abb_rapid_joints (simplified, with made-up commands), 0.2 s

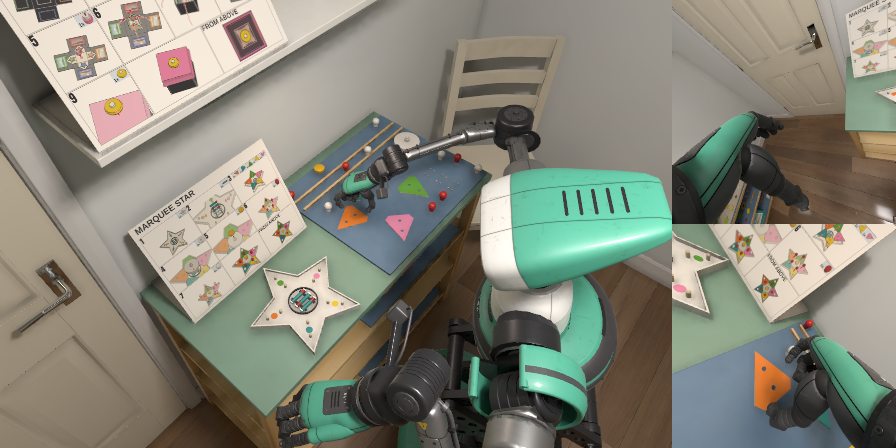R joints 88 89 -83 123 64 -55 40, 487 -336 58, -3 1 -100, 100 3 -3, 44, tips 15 7 120, 15 87 120, 6 44 74, -10 40 66, -21 39 60. L joints 139 78 -67 107 92 -115 37, 381 371 427, 0 0 -100, -99 -16 0, 96, tips 15 12 123, 21 -106 124, 4 -106 125, -13 -107 122, -28 -104 102. Torso joints 182. Base. Camera 316 587 1158, 15 -61 -78, -97 -24 0
T_ROB_R: MoveAbsJ [88.1,89.4,-83.1,123.1,64.4,-55.3,40.3], v10, fine, tool0;
T_ROB_R: g_MoveTo 43.7;
T_ROB_R: Set_thumb [14.6,6.5,119.5];
T_ROB_R: Set_index [15.2,86.8,119.8];
T_ROB_R: Set_middle [6.3,43.7,74.4];
T_ROB_R: Set_ring [-9.8,40.3,66.3];
T_ROB_R: Set_little [-21.3,38.9,59.9];
T_ROB_L: MoveAbsJ [138.6,77.7,-66.9,107.4,92.2,-115.0,36.8], v10, fine, tool0;
T_ROB_L: g_MoveTo 96.0;
T_ROB_L: Set_thumb [15.0,12.0,123.1];
T_ROB_L: Set_index [21.1,-105.7,124.2];
T_ROB_L: Set_middle [4.0,-106.2,125.3];
T_ROB_L: Set_ring [-12.5,-106.9,121.5];
T_ROB_L: Set_little [-28.1,-104.4,102.2];
Set_torso [182.0];
Set_base [0.0,0.0,0.0];

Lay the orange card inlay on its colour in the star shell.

T_ROB_R: MoveAbsJ [87.4,89.2,-83.5,122.8,63.5,-54.5,40.8], v40, fine, tool0;
T_ROB_R: g_MoveTo 43.5;
T_ROB_R: Set_thumb [13.8,6.8,119.5];
T_ROB_R: Set_index [15.2,86.9,119.8];
T_ROB_R: Set_middle [6.3,43.7,74.1];
T_ROB_R: Set_ring [-9.8,40.7,66.2];
T_ROB_R: Set_little [-21.0,39.3,59.7];
Set_base [0.0,0.1,0.0];
